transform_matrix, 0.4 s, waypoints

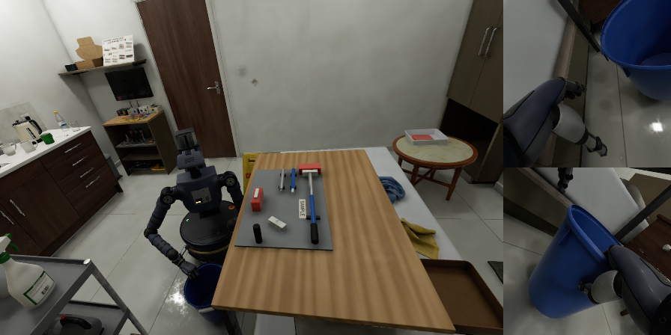R 488 -147 242, 32 24 -92, 66 63 40, 0, tips 17 38 123, 21 52 125, 6 50 123, -12 48 122, -27 55 109. L 489 143 307, 0 0 -100, -100 0 0, 96, tips 15 12 123, 21 -106 124, 4 -106 125, -13 -107 122, -28 -104 102. Base. Camera 1526 142 1583, -84 15 -51, 26 96 -14
right matrix: -0.675 0.663 0.325 0.488 0.736 0.633 0.238 -0.147 -0.048 0.399 -0.915 0.242; gripper: 0.000; thumb: 0.017 0.038 0.123; index: 0.021 0.052 0.125; middle: 0.006 0.050 0.123; ring: -0.012 0.048 0.122; little: -0.027 0.055 0.109
left matrix: 0.000 -1.000 0.001 0.489 -1.000 0.000 0.000 0.143 0.000 -0.001 -1.000 0.307; gripper: 0.096; thumb: 0.015 0.012 0.123; index: 0.021 -0.106 0.124; middle: 0.004 -0.106 0.125; ring: -0.013 -0.107 0.122; little: -0.028 -0.104 0.102
base: 0.000 0.000 0.000

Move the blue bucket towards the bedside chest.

right matrix: -0.620 0.698 0.358 0.650 0.783 0.580 0.225 -0.120 -0.051 0.420 -0.906 0.247; thumb: 0.022 0.084 0.092; index: 0.018 0.023 0.107; middle: 0.005 0.041 0.117; ring: -0.011 0.041 0.117; little: -0.027 0.054 0.108
